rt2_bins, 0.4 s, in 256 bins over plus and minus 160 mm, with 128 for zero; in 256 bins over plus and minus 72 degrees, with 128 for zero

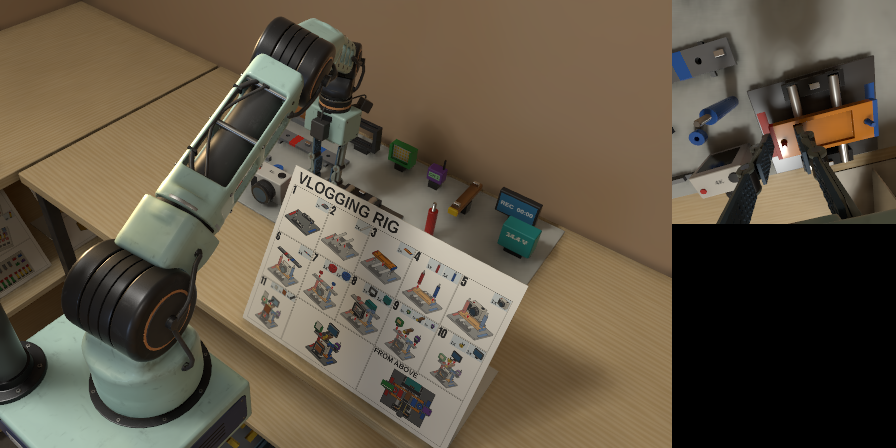R 618 178 70, -12 0 -99, 1 -100 0, 34. Base. Camera -199 -425 912, 60 41 -69, 61 -79 5

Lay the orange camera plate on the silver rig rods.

0 127 128 127 128 128 128 163 128 128 128
